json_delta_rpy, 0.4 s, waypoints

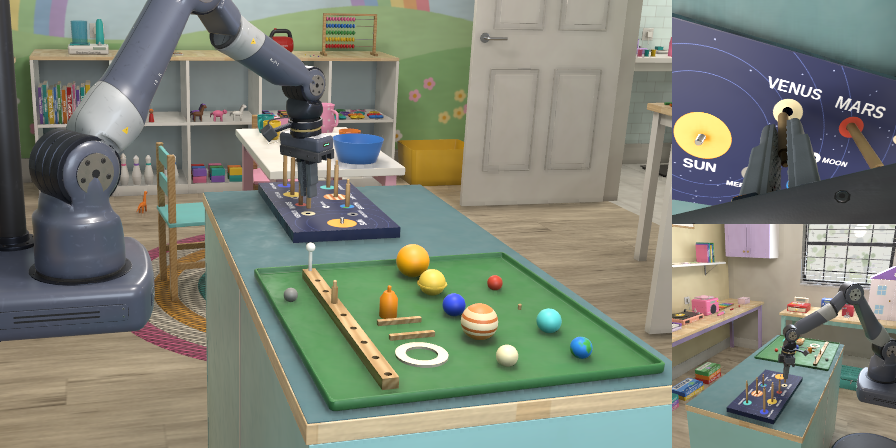R 512 280 75, 8 4 -100, -53 85 -1, 9. Base. Camera 104 -1400 523, 26 92 -29, 97 -26 3

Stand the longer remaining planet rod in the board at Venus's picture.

{"arm": {"position": {"x": 1.2, "y": 6.5, "z": -5.6}, "rotation": {"roll": 0.6, "pitch": -0.3, "yaw": 0.0}, "grip": 0.00}, "base": {"forward": 0.0, "left": 0.1, "turn_left": 0.0}}
